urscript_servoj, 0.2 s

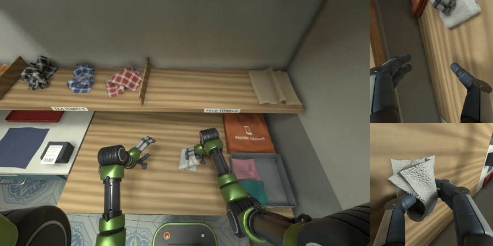R joints -15 9 78 -1 -88 -75, 505 -25 80, 0 63 -77, 1 77 63, 7, tips 0 -16 143, 12 7 147, -12 9 147. L joints 8 -14 121 12 -94 -40, 485 174 224, 69 -48 -54, -44 31 -84, 78, tips 0 48 146, 12 -47 147, -12 -47 147. Torso joints 772. Base. Head 0 54. Camera 106 0 968, 58 0 -81, 0 -100 0
servoj([-0.2533, 0.1592, 1.3694, -0.0127, -1.5313, -1.3096]) # right
rq_move(242) # right
set_thumb([0.000, -0.016, 0.143]) # right
set_index([0.012, 0.007, 0.147]) # right
set_middle([-0.012, 0.009, 0.147]) # right
servoj([0.1353, -0.2510, 2.1155, 0.2019, -1.6353, -0.7053]) # left
rq_move(97) # left
set_thumb([0.000, 0.048, 0.146]) # left
set_index([0.012, -0.047, 0.147]) # left
set_middle([-0.012, -0.047, 0.147]) # left
set_torso([0.772])
set_base([0.000, 0.000, 0.0000])
set_head([-0.0009, 0.9507])

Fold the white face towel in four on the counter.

servoj([-0.2871, 0.1832, 1.3213, -0.0627, -1.5235, -1.2729]) # right
rq_move(255) # right
set_thumb([0.000, 0.000, 0.136]) # right
set_index([0.012, -0.009, 0.139]) # right
set_middle([-0.012, -0.008, 0.139]) # right
rq_move(96) # left
set_base([0.000, 0.000, 0.0001])
set_head([0.0003, 0.9507])
